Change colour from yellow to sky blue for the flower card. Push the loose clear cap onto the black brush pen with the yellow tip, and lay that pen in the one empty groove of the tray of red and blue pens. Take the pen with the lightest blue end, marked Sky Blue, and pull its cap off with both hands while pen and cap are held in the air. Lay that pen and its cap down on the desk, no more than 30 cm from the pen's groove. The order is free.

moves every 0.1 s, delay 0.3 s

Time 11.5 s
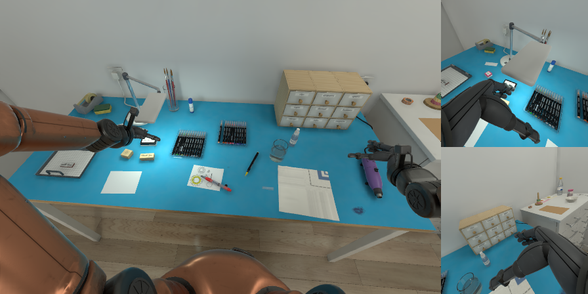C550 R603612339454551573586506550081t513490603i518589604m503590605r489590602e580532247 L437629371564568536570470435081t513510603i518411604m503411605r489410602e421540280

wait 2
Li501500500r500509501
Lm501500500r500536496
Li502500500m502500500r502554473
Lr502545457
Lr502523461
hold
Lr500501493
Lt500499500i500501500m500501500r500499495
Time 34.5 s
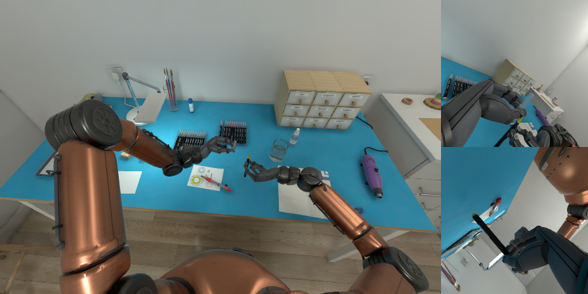C550 R527653356439501580420502439006t513528605i519547605m505546605r492536546e607647266 L512632359597500476476500403007t513472605i520452605m506454605r491463547e437569318

L513501498
L508501499
hold
L501500500
hold
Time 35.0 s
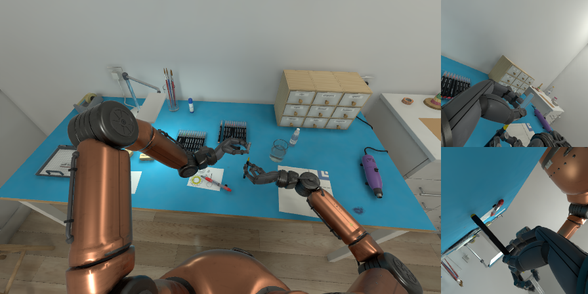C550 R527655356441500581419500441006t513528605i519547605m505547605r492536546e606650265 L523634358597500476476500403007t513472605i520452605m506454605r491463547e442572320

hold
R500500500 L501503499501500498500
R500501500 L501506499503500496500
R500502500 L501509500504500495500
R500502500 L502512500504500494500
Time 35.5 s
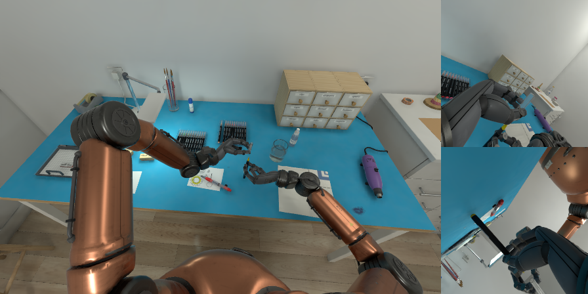C550 R527655356441500581419500441006t513528605i519547605m505547605r492536546e606650265 L525634358597500476476500403007t513472605i520452605m506454605r491463547e443572321

L502512499503500495500
R499501499 L501511500502500497500
L500510500
R500500500 L500510500
L500510500
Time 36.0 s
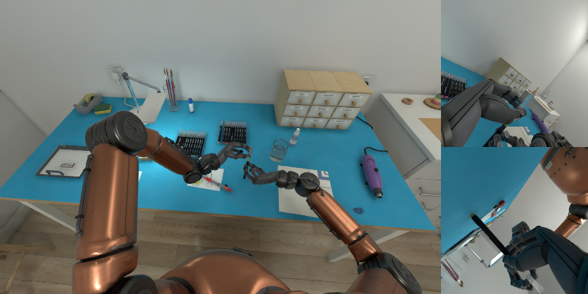C550 R527656356441500581419500441006t512528605i519547605m505547605r492536546e606651265 L525639358597493476476507403007t513472605i520452605m506454605r491463547e444582324

L500511500
L499510500
L499510499
L500508500
L500506500
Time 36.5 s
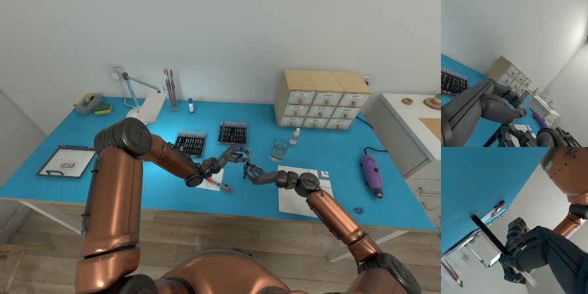C550 R527656356441500581419500441006t512528605i519547605m505547605r492536546e606651265 L526645358597492475476509403007t513472605i520452605m506454605r491463547e444588326

Rt502511497i500496499m499495498
hold
hold
Lt500494498i500502499m499504498
Lt501500500i500501500m500501500
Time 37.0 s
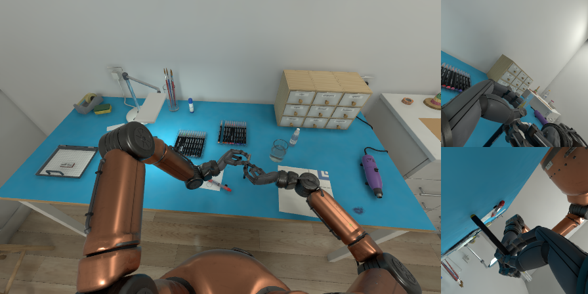C550 R527656356441500581419500441006t512528605i520547605m505547605r492536546e606651265 L525649358597492475476509403007t513472605i520452605m506454605r491463547e444591327

Lt500502500i500498500m500498500
Lt500504500i500495500m500496500
Lt500508500i501490500m500488500r500501502
Lt499507499i500492500m500488499r500501504
Lt499503499m499492500r500501504
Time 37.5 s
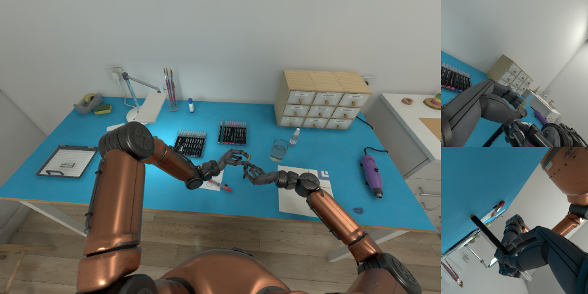C550 R527656356441500581419500441006t512528605i520547605m505547605r492536546e606651265 L525649358597492476476509403009t513474605i520452605m506453606r491463547e444591327

L500500500m499498500r500501505
Lt500499500r500501504
Lt500499500r500501504
hold
hold
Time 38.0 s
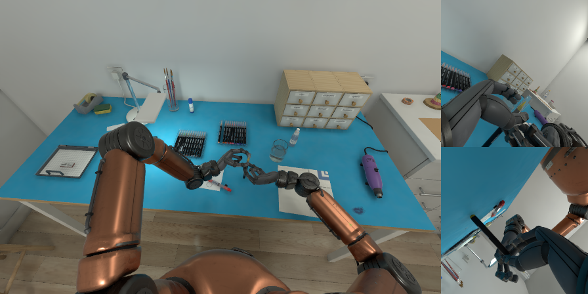C550 R527656356441500581419500441006t512528605i520547605m505547605r492536546e606651265 L525649358597492475476509403025t513480604i520443605m506441605r492465551e445591327

hold
hold
Lt500501500i500499500m500499500
L499499500
L496499501t500508500i500492500m500492500
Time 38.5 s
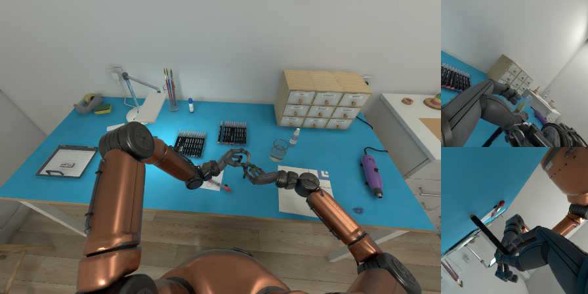C550 R527656356441500581419500441006t512528605i520547605m505547605r492536546e606651265 L525649358597492475476509403024t513479604i520443605m505442605r492466555e445591327

L491498502
L486496503502501501500
L484494502506501504500
L486493500511502508500e498483496
Rt503510497i499495498 L490491497516504512500
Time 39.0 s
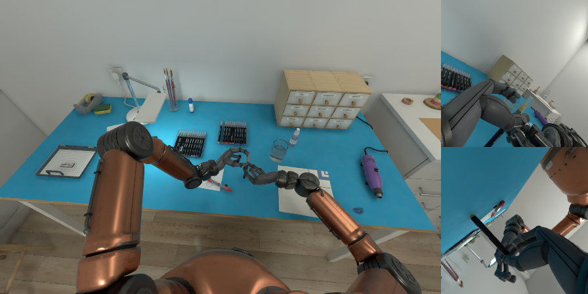C550 R527656356441500581419500441006t512528605i520547605m505547605r492536546e606651265 L524648359597492476476509403035t512484604i520437605m505436605r492466555e443590326

L494490495520505515500
L495490493521505517500
L496489493522505517500t500510500i500490500m500490500
L497489494522505517500
L499491494522505517500
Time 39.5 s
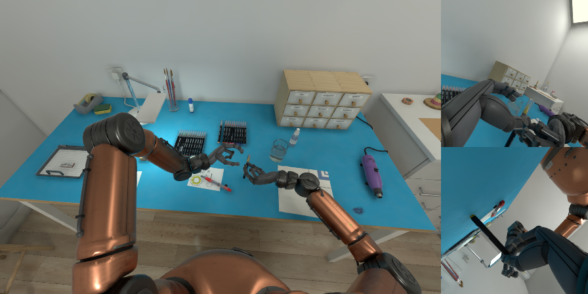C550 R527656356441500581419500441006t513528605i520547605m505547605r492536546e606651265 L517645358595515471468526409040t512487604i520435605m505434605r492466555e442580324

L503492495522505517500
L507494497522505517500
L509495498522505516500
L510495498522505516500
L510495497522505517500
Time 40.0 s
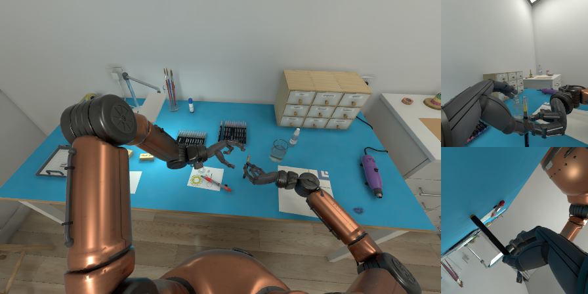C550 R527656356441500581419500441006t513528605i520547605m505547605r492536546e606651265 L516641355580555478448547429059t512496604i520425605m505425605r492466555e445564317

L510495497522504517500
L509496497521504516500
L508497498517504513500
L506497499512503509500
L503498499507501505500
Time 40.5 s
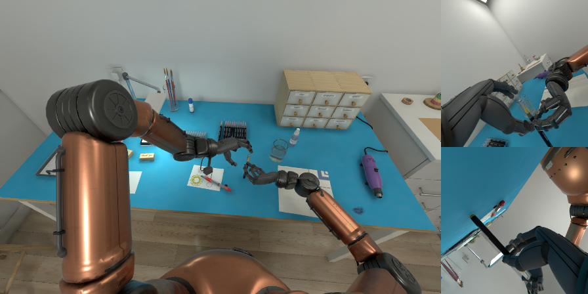C550 R527656356441500581419500441006t513528605i520547605m505547605r492536546e606651265 L520640354560580498428552454060t512497604i520425605m505424605r492466555e451553310

L501499499503500502500
hold
hold
Lt504498501i500497500
Lt527483500i501487498m500491501r500501506
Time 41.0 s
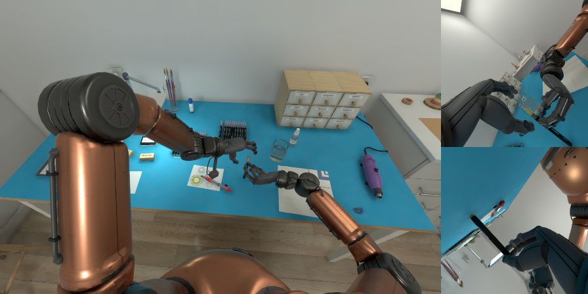C550 R527656356441500581419500441006t513528605i520547605m505547605r492536546e606651265 L522639354545588516417547470060t512497604i520425605m505424605r492466555e454548306

Lt545461489i502471489m499474498r499495526
Lt543442473i502462480m499462491r496461545
Lt517434461i501469480m498461484r494418525
Lt492448466m499472483r495422505
Li500493493m499485488
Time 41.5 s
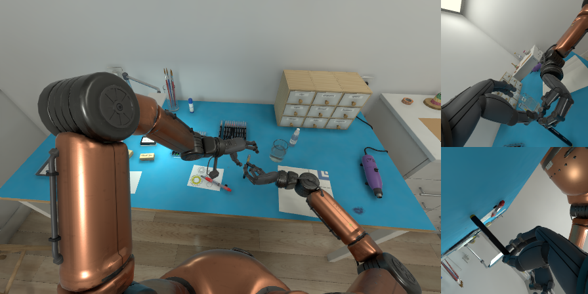C550 R527656356441500581419500441006t513528605i520547605m505547605r492536546e606651265 L523639354545588516417547470058t537484605i521412603m505415606r492467563e454548306

Lt491490493m500493493
Lt494496498i500498498r500492493
L503502501t496498500r500494494
L507506503t496498500e509504504
L513511505
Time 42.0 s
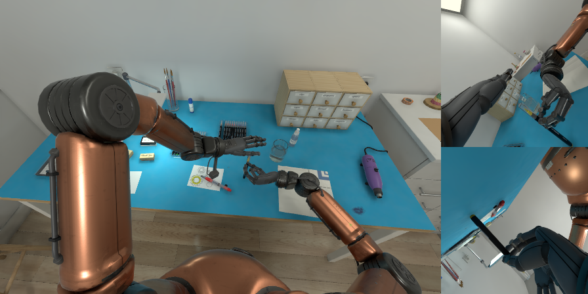C550 R527656356441500581419500441006t513528605i520547605m505547605r492536546e606651265 L523639354545588516417547470026t550415563i522381582m504373587r486384588e454548306

L519517507
L520521507
L516521506
L510518504
L505512502
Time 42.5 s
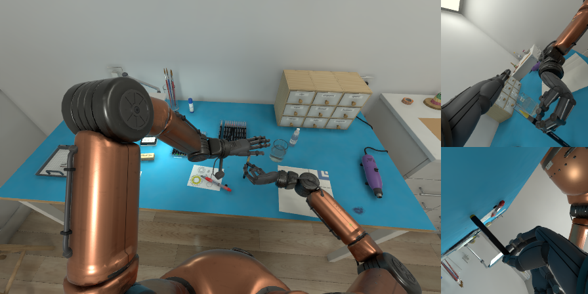C550 R527656356441500581419500441006t513528605i520547605m505547605r492536546e606651265 L528644356545588516417547469025t547413563i522379581m504372586r485379582e459552310

L502507501
hold
hold
hold
L500501499
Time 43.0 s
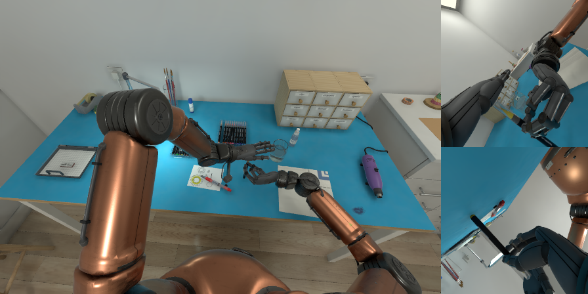C550 R527656356441500581419500441006t513528605i520547605m505547605r492536546e606651265 L533652358545588516417547470025t546413563i522379581m504372586r485379582e464559315

L500504500
L500506500
L500507500
L500507500
L500506500
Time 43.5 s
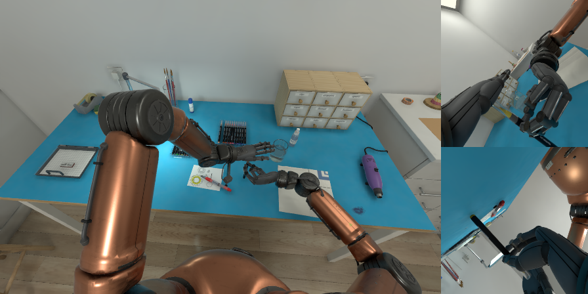C550 R527656356441500581419500441006t513528605i520547605m505547605r492536546e606651265 L533653358545588516417547470025t546413563i522379581m504372586r485379582e464560315

L499506500
L499507499
L499509499
L499511500
Rt501510497i498494498 L499511500
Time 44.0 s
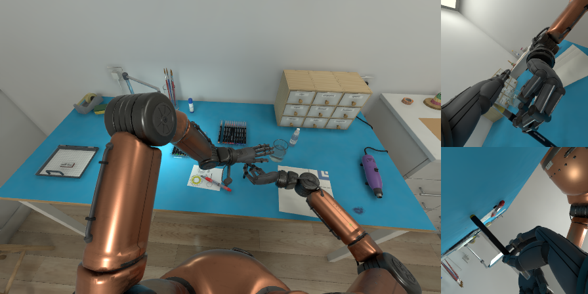C550 R527656356441500581419500441006t513528605i520547605m505547605r492536546e606651265 L533656358545588516418548470025t546413563i522379581m504372586r485379582e465563317

L499512500
L499514500
L498515500499500500500
hold
hold
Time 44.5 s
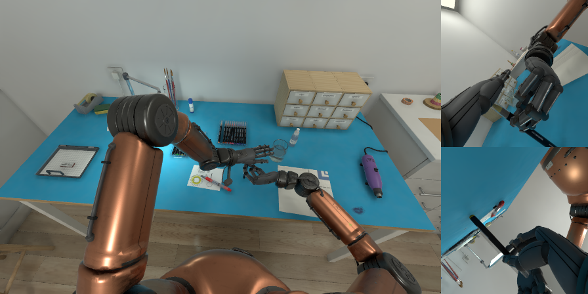C550 R527656356441500581419501441006t513528605i519547605m505547605r492536546e606651265 L534658359544588517417547470025t546413563i522379581m504372586r485379582e466563318

hold
L498512499
L498508499
L495500498
L490492497
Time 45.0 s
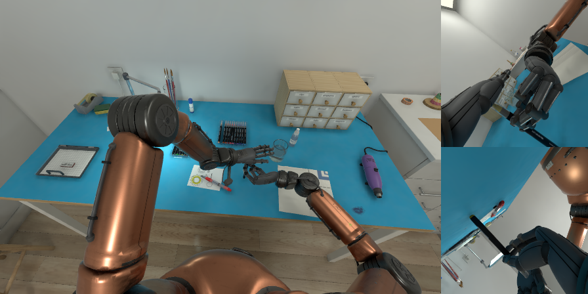C550 R527656356441500581419501441006t513528605i519547605m505547605r492536546e606651265 L534658359543588517417547470025t546413563i522379581m504372586r485379582e466563318

R503499500 L483483495
R504497498 L477477496500498498500
R508493497499501500500 L476481505501494499500
R514490497496502499500 L478488518501489499500
R520487497491503498500 L481494532501484498500
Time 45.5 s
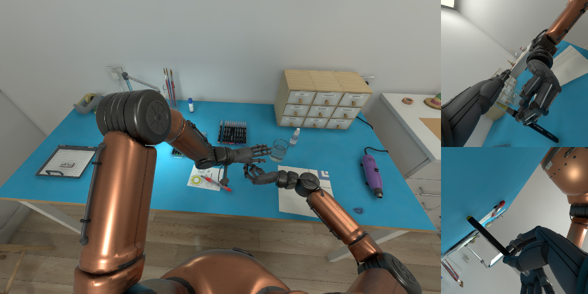C550 R527656356441500581419500441006t512528605i519546605m505547605r492536546e606650264 L529654357544588516417547470025t546413563i522379581m504372586r485379582e462559315

R523485497486505496500e520471493 L484499542502479498500
R524485498480507494500e522462494 L487502547502477498500
R525485499476509494500e521454496 L489504547502477498500
R526484500475510493500e518448500 L491510544503476498500
R525485500475510493500 L495518541503474498500
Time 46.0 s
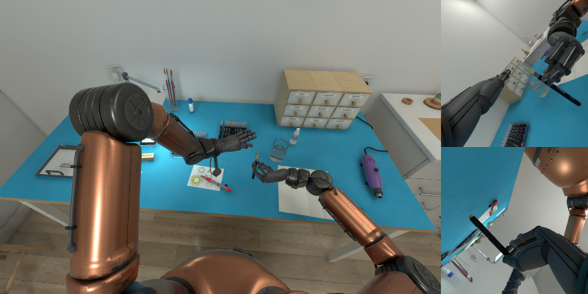C550 R535651354445512583416496445006t512528605i519546605m505547605r492536546e613641261 L518648370541587528428550451025t546413563i522379581m504372586r485379582e457556313

R523486501475510493500e509444505 L500525539503473498500e543528510
R521486502475510494500e503449508 L504529537503472498500e547534508
R518487503475509494500e498449513 L505530534503474498500e543539507
R514488504474509493500e493455518 L504530531502477499500
R511487506474510493500e490461519 L503528527502483499500
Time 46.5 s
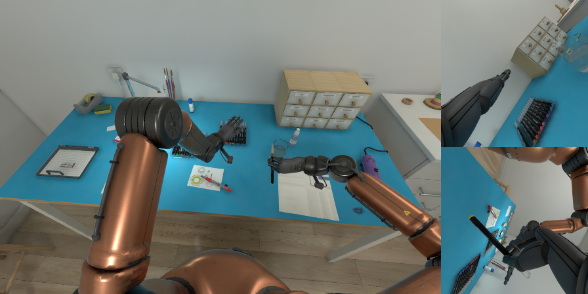C550 R548645354462552577408487463006t512528605i519546605m505547605r492536546e622613261 L513655392528584546455554428025t546413563i522379581m504372586r485379582e471567318

R511489506475510493500e486464522 L504526521502489499500
R511489506475510493500 L502519515501494500500
R510489506475510493500 L501512509500497500500
R510490506476509493500e483485524 L501505504
R510491506478508494500e484495525
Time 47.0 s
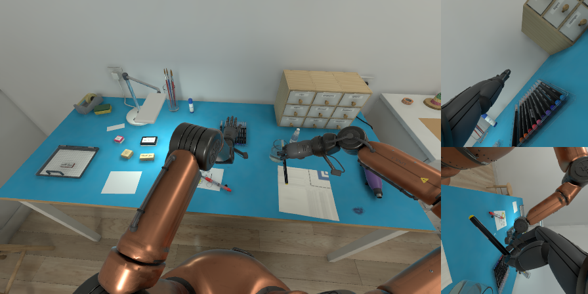C550 R557640355482586548402486487006t512528605i519546605m505547605r492536546e617590270 L514671409510582556488557419025t546413563i522379581m504372586r486379582e487588321

R508494504483507495500e487496519
R504495503489505497500
R502497501494502498500
hold
hold
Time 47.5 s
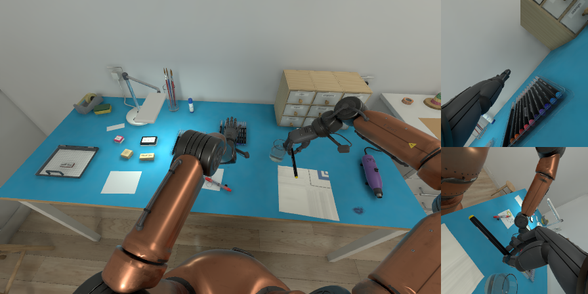C550 R563635357498600508400497507006t512528605i519546605m505547605r492536546e609581283 L515675413508582557492557418025t546413563i522379581m504372586r486379582e488593321

hold
Lt501501500i499503504m500501501
Lt502507505i495520517m499519514r500507507
Lt498518510i492547526m499558518r501540519
Lt489530510i493569520m501584492r504576504
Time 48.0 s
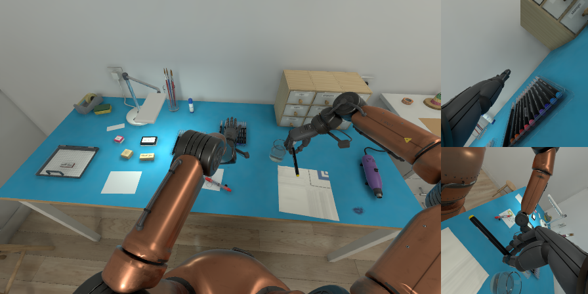C550 R564634357500600500401500511006t512528605i519546605m505547605r492536546e607581285 L515675413508582557492557419025t546413563i522379581m504372586r486379582e488593322

Lt478537503i497561508m502570467r506577472
Lt475535496m504537459r505549456
Lt483522496m502510476r503516466
Lt490512497i500506498
hold
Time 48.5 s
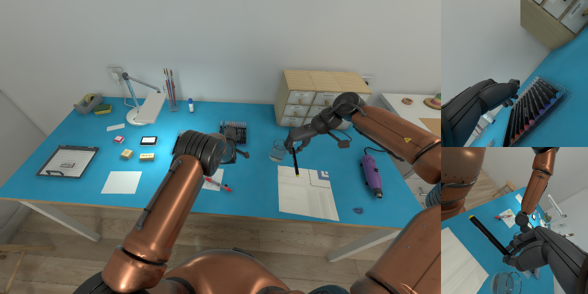C550 R564634357500600500401500510006t512528605i519546605m505547605r492536546e607581285 L515675413508582557492557419000t537439573i513443608m503454587r489451590e488593322

L499500501501499500500t498502498i500501500m500500499
L499500504501499501500t498501499i500501500r500500499
L499500505501500501500t499501499
L498500504501500501500
L498501502
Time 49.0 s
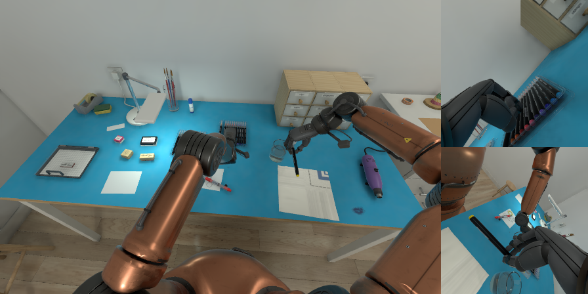C550 R564634357500600500401500510006t512528605i519546605m505547605r492536546e607581285 L515675413507582557492558419000t519462569i514460605m505464563r492466556e488593322

hold
L500500500501500500500
hold
hold
L500500500
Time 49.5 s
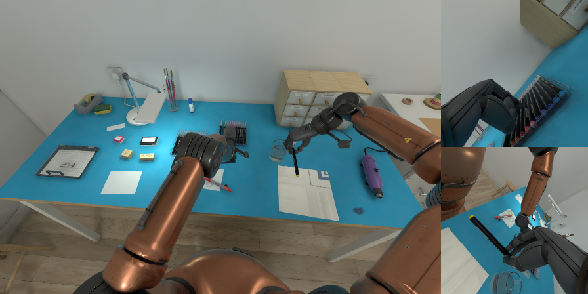C550 R564634357500600500401500510006t512528605i519546605m505547605r492536546e607581285 L514676415506581558491559419000t518463568i514460605m505463563r492466555e489595322

L500501500
L500503500
L500504500
L499504500
L499504500
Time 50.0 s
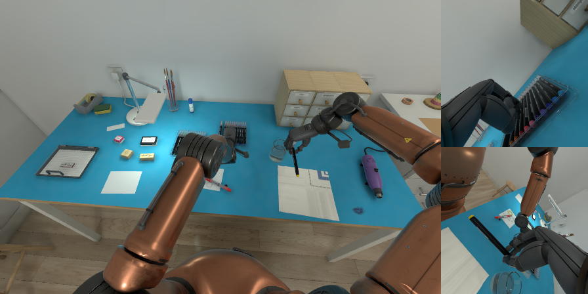C550 R564634357500600500401500510006t512528605i519546605m505547605r492536546e607581285 L514676415506581559491559420000t518463568i514460605m505463563r492466555e489595322

L500504500
L500504499
L500504499
L500499500
hold
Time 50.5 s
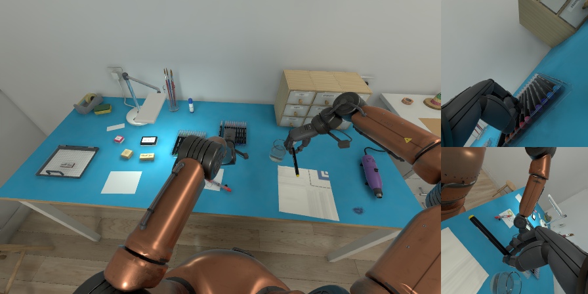C550 R564634357500600500401500510006t512528605i519546605m505547605r492536546e607581285 L514678415506581559491559420000t518463568i514460605m505463563r492466555e489598322

hold
hold
hold
hold
hold
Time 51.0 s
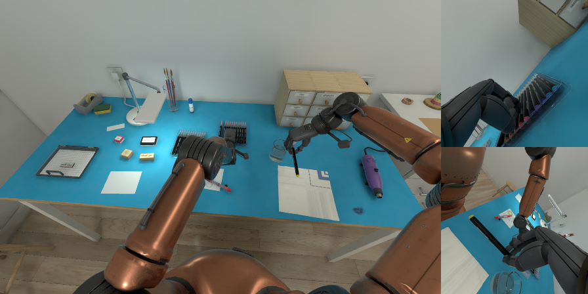C550 R564634357500600500401500510006t512528605i519546605m505547605r492536546e607581285 L514678415506581559491559420000t518463568i514460605m505463563r492466555e489598322

L499502499
L499503499
L500500500
hold
hold
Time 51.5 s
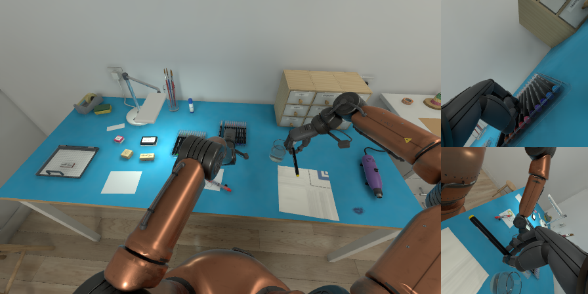C550 R564634357500600500401500510006t512528605i519546605m505547605r492536546e607581285 L514678415506580559491559420000t518463568i514460605m505463563r492466555e489598322

hold
hold
hold
hold
L499500500499500500500
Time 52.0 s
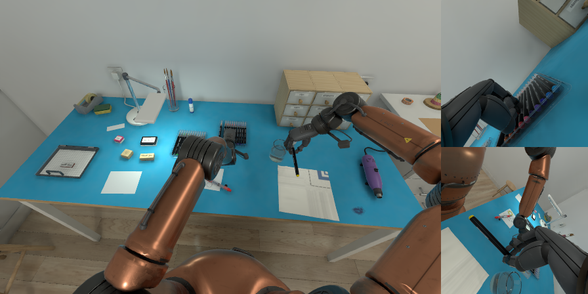C550 R564634357500600500401500510006t512528605i519546605m505547605r492536546e607581285 L514678415506581559491559420000t518463568i514460605m505463563r492466555e489598322

hold
L500501499
L500502498
L502502493
L504501487
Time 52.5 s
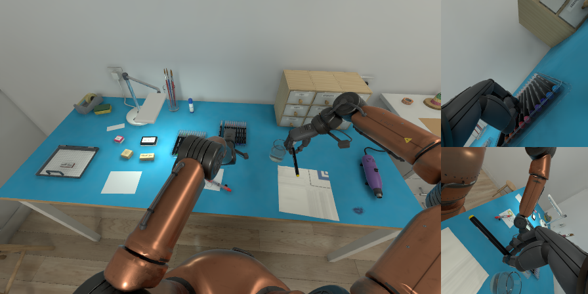C550 R564634357500600500401500510006t512528605i519546605m505547605r492536546e607581285 L514678415506581558491559419000t518463568i514460605m505463563r492466555e488598322

L506501481
L508501477i501503499
L508501476
L509501475i501504499
L509501475
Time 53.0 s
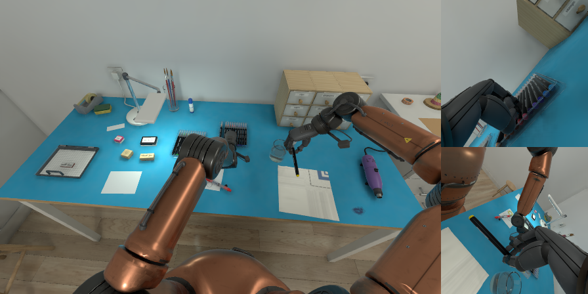C550 R564634357500600500401500510006t512528605i519546605m505547605r492536546e607581285 L516679410506581558491559420000t518463568i514458605m505463563r492466555e490595321

L509500475
L508501475i500505498
L508501475i500505498
L508501475
L509501475
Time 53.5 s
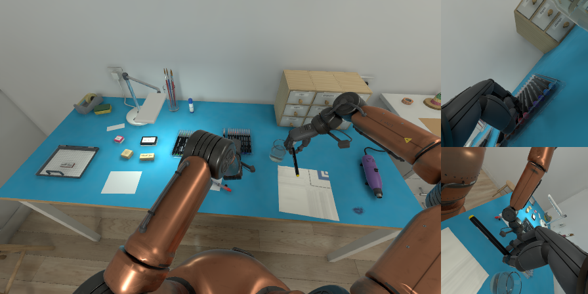C550 R564634357500600500401500510006t512528605i519546605m505547605r492536546e607581285 L519679398506581559491559420000t518463568i515458605m505463563r492466555e494589318

L509502474i501505498
L509502474i501506498
L508502475
L508502477i501506498
L506502481
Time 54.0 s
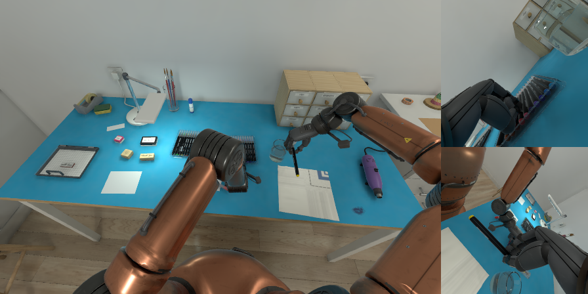C550 R564634357500600500401500510006t512528605i519546605m505547605r492536546e607581285 L523679385506581559491559420000t518463568i514459605m505463563r492466555e499586315

L505502486
hold
L501502497
hold
hold
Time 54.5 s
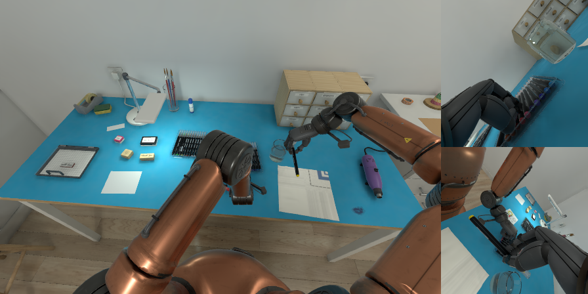C550 R564634357500600500401500510006t512528605i519546605m505547605r492536546e607581285 L527679374506581559491559420000t518463568i514459605m505463563r492466555e503584312

Li501505498
hold
L501502497
L502502495
L503502493i501506498
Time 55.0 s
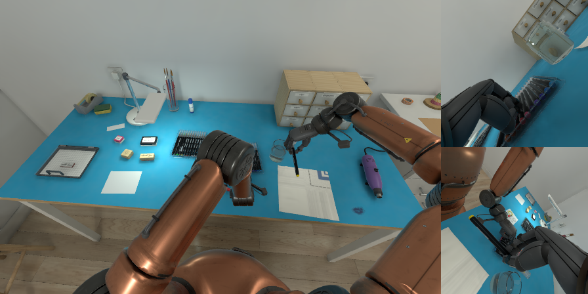C550 R564634357500600500401500510006t512528605i519546605m505547605r492536546e607581285 L527678373506581559491559420000t518463568i514460605m505463563r492466555e503584311

L504502491i501507497
L505502491
L504502492
L502499494i501507497
L501494497
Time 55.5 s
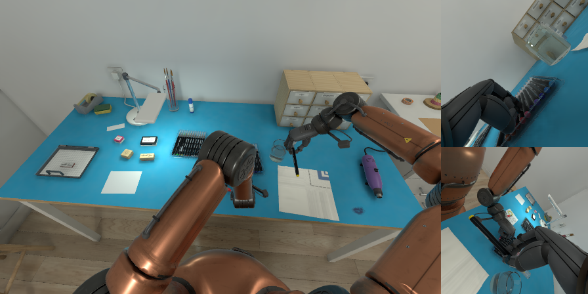C550 R564634357500600500401500510006t512528605i519546605m505547605r492536546e607581285 L528678371506581559491559420000t518463568i514459605m505463563r492466555e504583311

L498486498500502499500i501506498
L494478498501505499500i500499500
R495501502 L485475497502511498500i499496502
R489505506500499500500 L477475495502517498500i500498501
R478510512500498500500 L470476493503522497500
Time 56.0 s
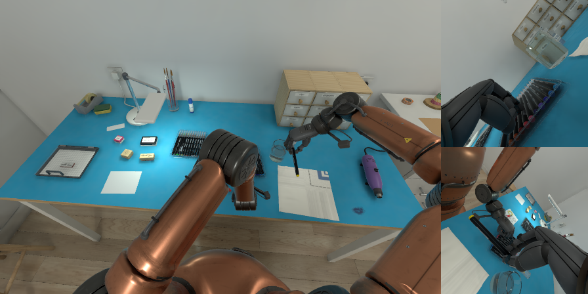C550 R564634357500600500401500510006t512528605i519546605m505547605r492536546e607581285 L529676368507581558491559420000t518463568i516466602m505463563r492466555e504580309

R468515517500497500500t500510497i500496498 L467476492503525496500i500498501
R460518521500496500500 L465480493503526496500
R457520523500495500500 L465484494503526497500
R457521524500495500500 L465489496503526497500i499499500
R457520523501496500500 L466493497503526496500e467508513
